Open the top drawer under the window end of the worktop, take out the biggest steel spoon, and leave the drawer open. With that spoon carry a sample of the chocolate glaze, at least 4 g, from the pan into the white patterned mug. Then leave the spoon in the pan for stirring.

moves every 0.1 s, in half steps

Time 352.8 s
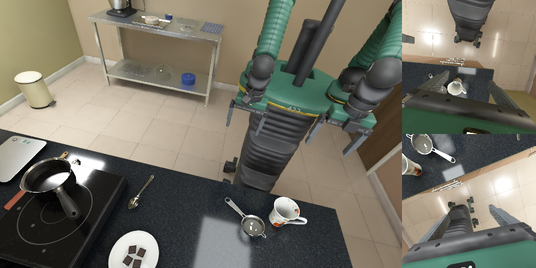C543 R560634402500600500406500533110e578516460 L620614363500600500594500467110e662518424

R501498502 L501498502
B500498500
B501494501
B502488503
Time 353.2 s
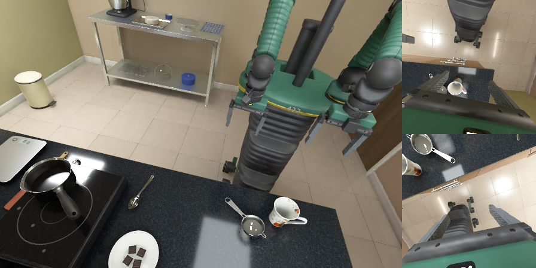C543 R559634402500600500406500533110e577516460 L620614363500600500594500467110e661518424

B503482504
B504476505
L489496506 B506471507
B507466508
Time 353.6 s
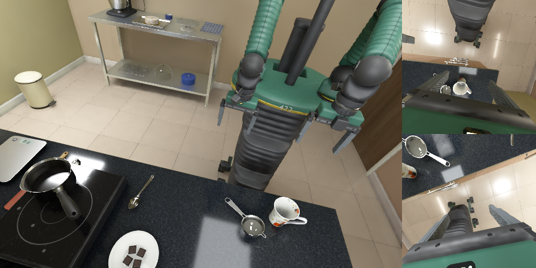C543 R549634403500600500405500531110e567516460 L610614365500600500595500469110e652519426

R495498504 B507461509
B508456510
B509451511
B510447512
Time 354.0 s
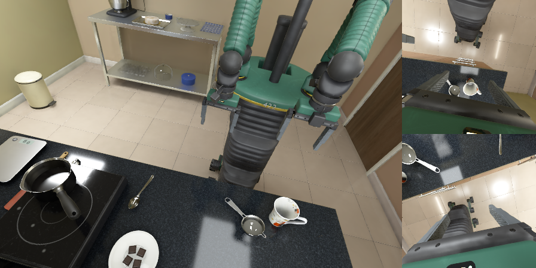C543 R531634403500600500404500528110e548516461 L593614367500600500596500472110e634518430

B510444513
B511440513
B512437514
B513435515
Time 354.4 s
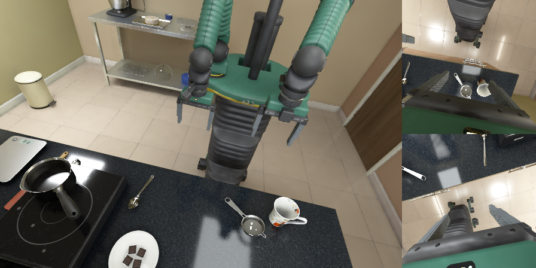C543 R510634403500600500403500525110e523516461 L574614369500600500597500475110e609518433

B513433515
B513431515
B513430516
B513430516
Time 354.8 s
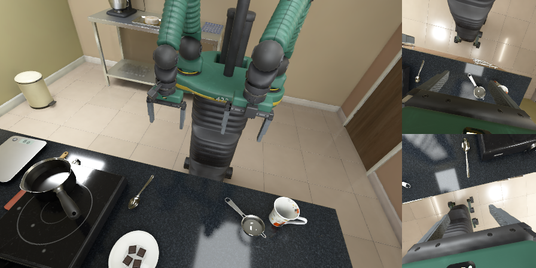C543 R479634401500600500402500519110e493516460 L545614371500600500598500481110e581518436

B513430516
B514430516
B514430516
B513432515
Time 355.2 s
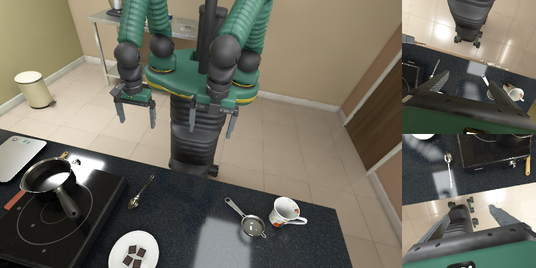C543 R452634397500600500401500515110e463516457 L519614371500600500599500486110e552518438

B512434515
B512437514
B511439513
B511442513
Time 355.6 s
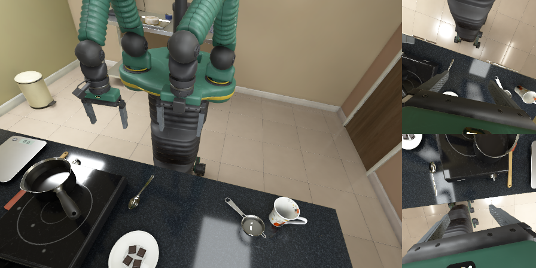C543 R427635393500600500401500510110e435516454 L495614370500600500599500490110e525518438

B510446513
B509450511
B508455510
B508459509
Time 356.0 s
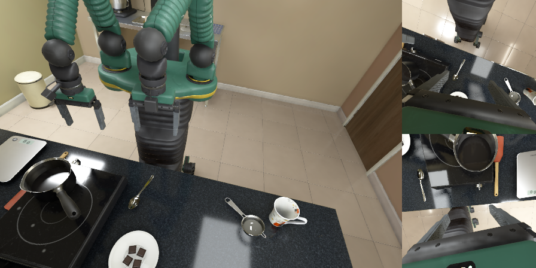C543 R408635389500600500400500507110e414516450 L477614368500600500600500493110e504518438

B507464508
B506469507
B505475506
B503480505
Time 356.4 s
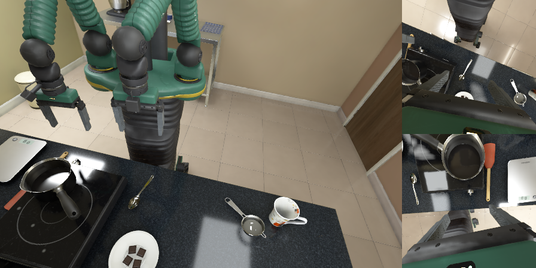C543 R397635387500600500400500505110e400516447 L467614367500600500600500495110e491518437

B502486503
B501492502
hold
hold
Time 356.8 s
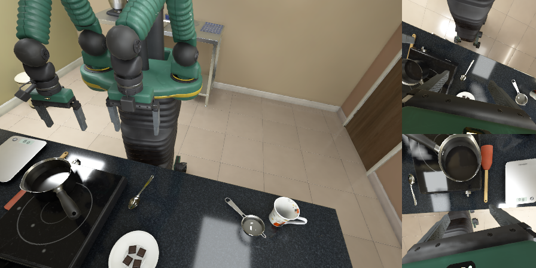C543 R395635386500600500400500504110e396516446 L464614367500600500600500496110e487518437

hold
hold
hold
hold
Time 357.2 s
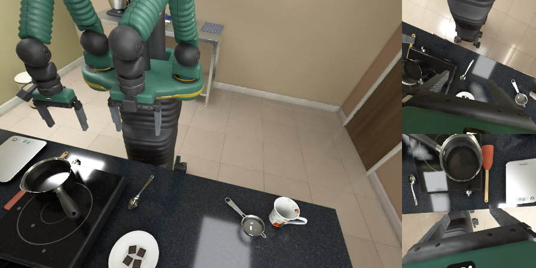C543 R396634386500600500400500504110e396516446 L465614367500600500600500496110e487518437

R494498505 L512500503498498501500
R489498509 L534506504495494504494
R480496513 L562512504492488506500
R471496521 L585518504489482509494
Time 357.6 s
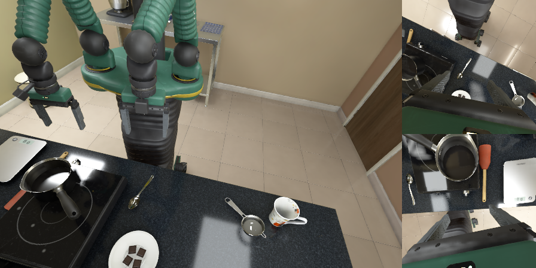C543 R392635388500600500400500504110e396515447 L474616367497600496600503502098e490517439

R457496526 L599520505489480512500
R447496532 L605522506487478513495
R441498535 L605522506486478511500
R438498534 L605522503486478511495
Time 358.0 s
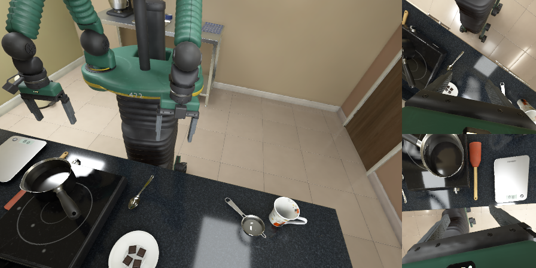C543 R381634394500600500400500504110e394514451 L496622367489598486598513517088e497515444

R436498535 L603522505486478511500
R436496535 L605522503487478510495
R438496534 L606522505487480510500
R441498532 L606522505486480511494
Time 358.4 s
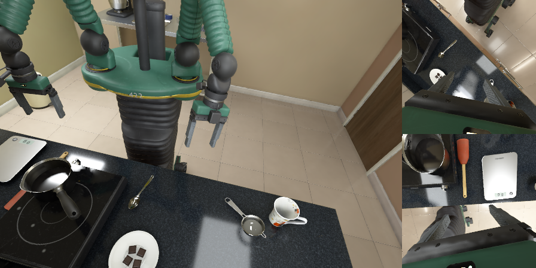C543 R367634401501600500400501504110e391514454 L518627368484595474592524530077e503515444

R450498527 L605522503486478511500
R460498524 L605522503487478510495
R474498516 L606522505486478508500
R485498510 L606524505485478510495
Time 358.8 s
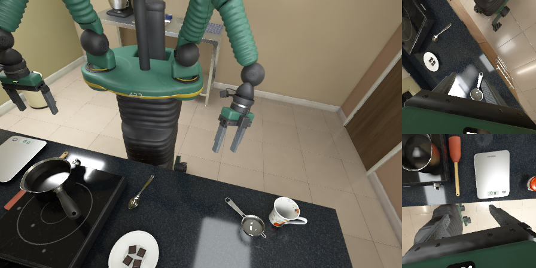C543 R360635405500600500400500504110e389514455 L540632368481591463584534541067e513519440

R492496506 L601526504486478511500
L593532505486478511495
L585538507486476511500
L575546507484476512496
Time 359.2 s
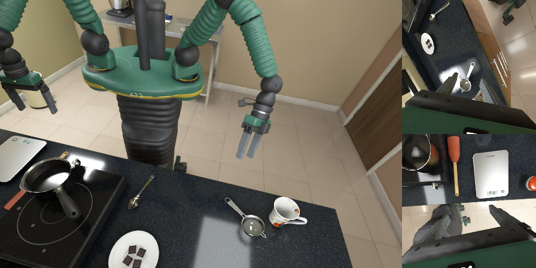C543 R359634406500600500400500504110e389514455 L560640368480585451573546551058e527525436

L565554507484476512500
L556560509484474512496
L544568511482474512500
L536576513482472512496
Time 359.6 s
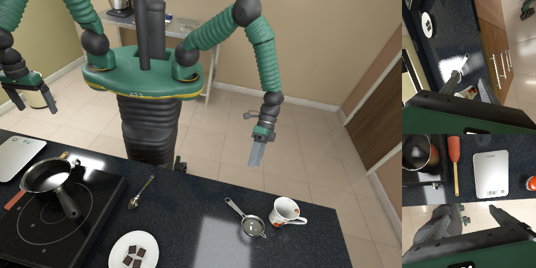C543 R359634405500600500400500504110e389514455 L570652370482577439560558556054e543536435

L527584514483472514500e572572507
L518590513483472514496e571582505
L511596514481472515500
L510598515481472515497
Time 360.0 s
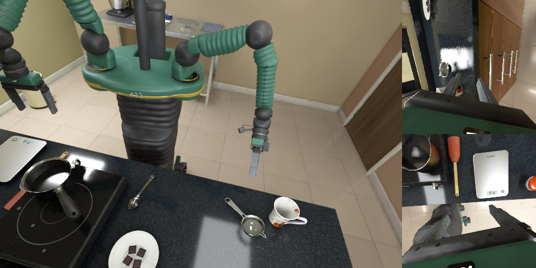C543 R359634405500600500400500504110e389513455 L576675373489566426538572558043e559553437

L507600515481470515500
L507598515483470514496
L507596515484472515500
L506588513483476514500
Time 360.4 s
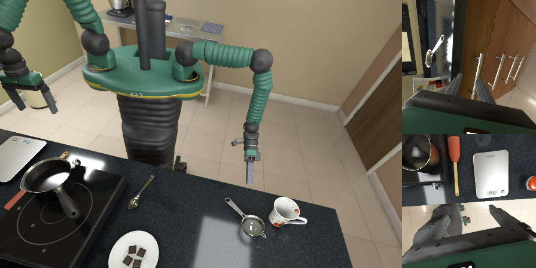C543 R359634406500600500400500504110e389513455 L579696376498555417518582554039e570578442

L502564509487482510500
L499540506492486506500
L498516504
hold
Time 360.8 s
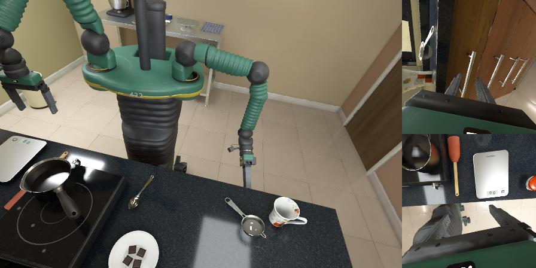C543 R359634406500600500400500504110e389514455 L580704377503551414510585551039e572592445

hold
hold
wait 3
R498496504 L497494502
hold
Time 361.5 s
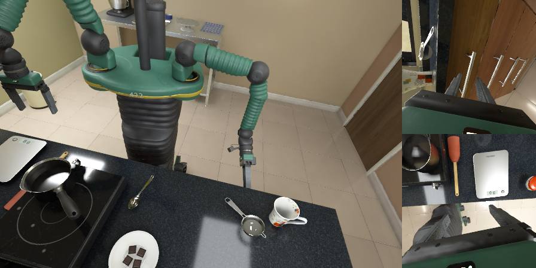C543 R359634406500600500400500504110e389513455 L579704377503551414510585551039e571591445

hold
R497498502
hold
L498498497
L498502491
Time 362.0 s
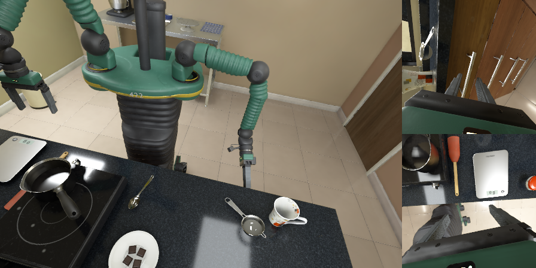C543 R359634406500600500400500504110e389513455 L579704377503551414510585551039e571592445

L498508481500500500497
L499516467500502500500
L498522458
L498524456
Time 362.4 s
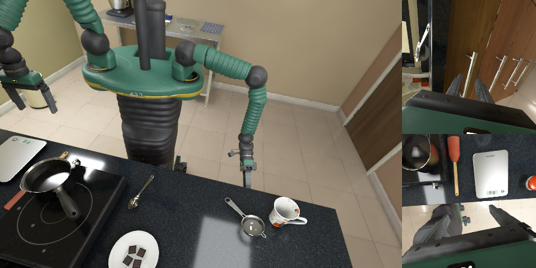C543 R359634406500600500400500504110e389513455 L579708370502551414511585551036e570596442

L499520463500500500500
L498512476
L498504488
L499498496
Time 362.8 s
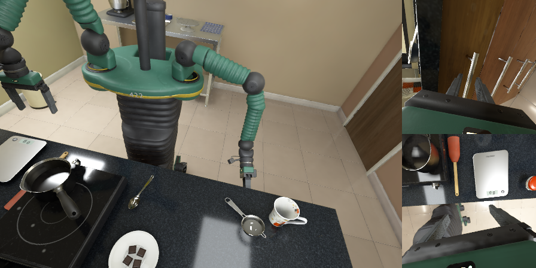C543 R359634406500600500400500504110e389513455 L579712364502551414511585551036e568601439

hold
hold
L498496501500500500464
hold
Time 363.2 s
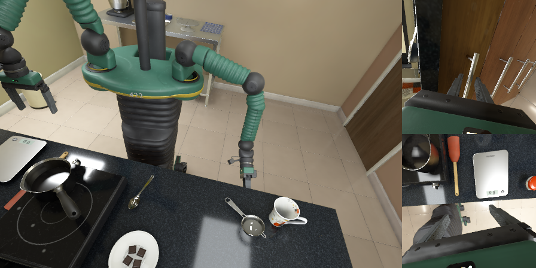C543 R359634406500600500400500504110e389513455 L579712364502551414511585551026e568601438

hold
hold
L498494501
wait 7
L499492508
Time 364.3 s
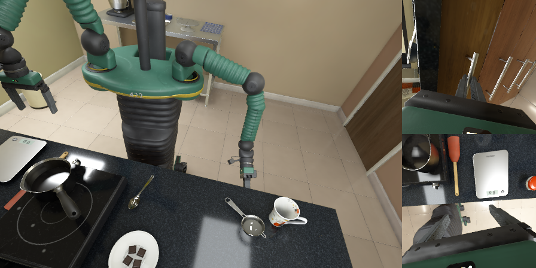C543 R359634406500600500400500504110e389513455 L579712364502552414511585552012e568601438

L503494520
L506494543
L515494573
L519494595
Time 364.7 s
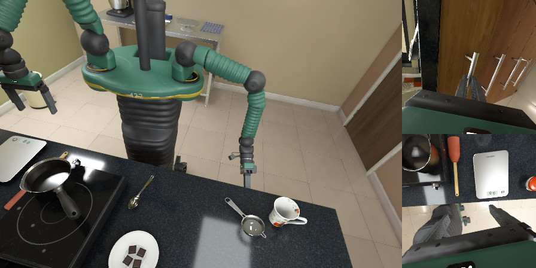C543 R359634405500600500400500504110e389513455 L581712373501552414511585551012e570600442

L521494603500502500500
L521494601
L520494596
L520494596
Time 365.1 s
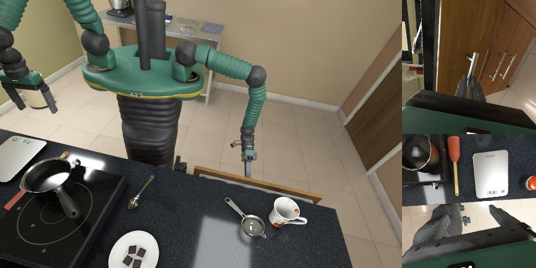C543 R359634406500600500400500504110e389513455 L585712391501552414511585552012e573599452

L522494598498500501500
L523496599
L523496599
L523496599500500500500
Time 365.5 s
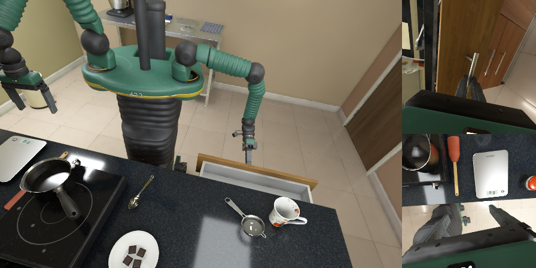C543 R359634406500600500400500504110e389513455 L590712414499551414510585551012e574601463

L523496599500500500500
L523496599500500500500
L523496599500500500500
L526496600500500500500
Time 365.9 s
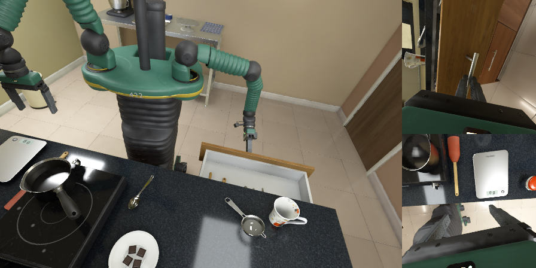C543 R359634406500600500400500504110e389513455 L594712434498551414510586550012e573604474

L526498600500500500500
L526498600500500500500
L526498600500500500500
L525498595500500500500
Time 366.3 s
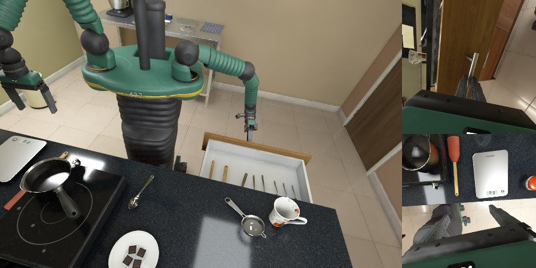C543 R359634406500600500400500504110e389513455 L597712452496550414510586550012e570610485

L524498591500500500500
L521498575500500500500
L517498553
L511498530500500500524
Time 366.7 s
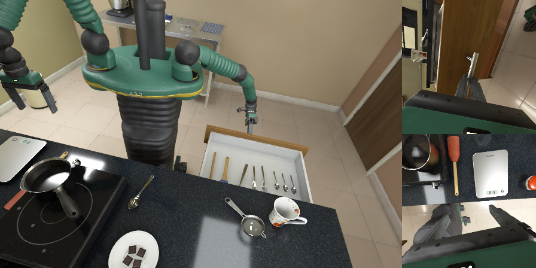C543 R359634406500600500400500504110e389513455 L601712467495550414510586549012e564619495

hold
L503500500501500502500
hold
hold
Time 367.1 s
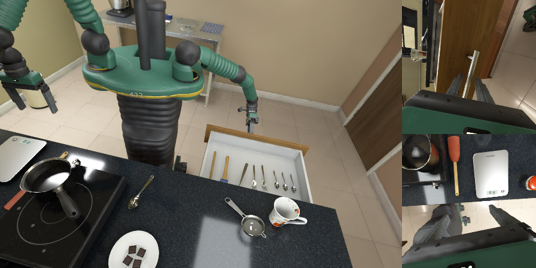C543 R359634406500600500400500504110e389513455 L602712469494550414509586550036e563620496

L497496502498500501500
hold
hold
hold
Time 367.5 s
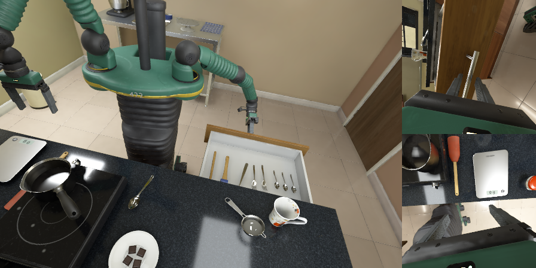C543 R359634406500600500400500504110e389513455 L602712469494550413509587549036e563621496

L499490511
L499482521
L501468533501498502500
L502456534503494508500
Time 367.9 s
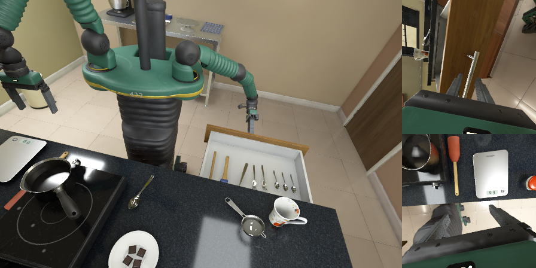C543 R359634406500600500400500504110e389513455 L602708474494550414507586550036e563619498

L502442524507488515500
L501430507509482521500
L499422496510478525500
L498422491511478527500
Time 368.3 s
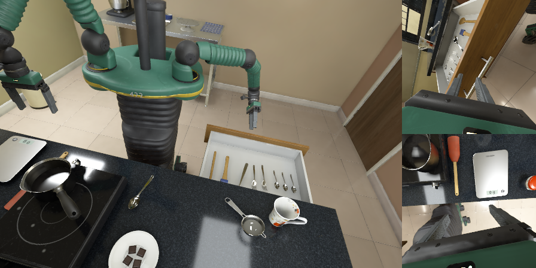C543 R359634406500600500400500504110e389513455 L603694475498556417487582555036e570599495

Re500502500 L498428488511478527500e521408455
L498436484511478527500
L493446475511478527500
L489458467511478527500
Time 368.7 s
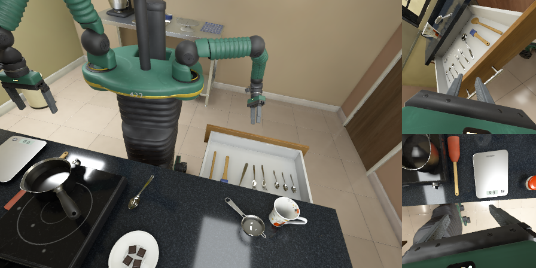C543 R359634406500600500400500504110e389514455 L602682471501563422462572558036e573580485

L488470459511478527500
L484480451511478527503
L479492442511478527500
L476502435511478527500
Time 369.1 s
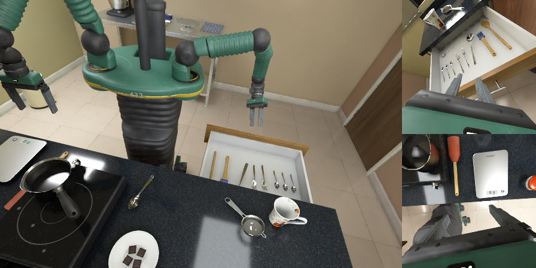C543 R359634406500600500400500504110e389514455 L599679460501570428439557555039e572569474

L475510430511478527500
L475512427511478527500e494484431
L473512427511478527500
L473512427511478527504
